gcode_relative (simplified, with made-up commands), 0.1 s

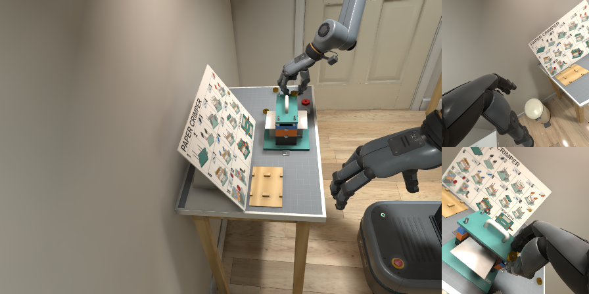R 569 -169 947, 3 0 -100, 100 2 3, 30, tips 17 23 124, 26 70 125, 6 70 125, -13 40 66. L 479 426 1160, 0 0 -100, -100 -1 0, 96, tips 17 13 122, 29 -106 123, 6 -107 125, -18 -107 121. Base. Camera 643 778 1609, 17 -70 -69, -99 -10 -14

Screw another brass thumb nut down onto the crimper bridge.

T1 G91 G1 X-0.2 Y-0.1 Z2.4 A0.6 B-2.8 C10.5 S30.9
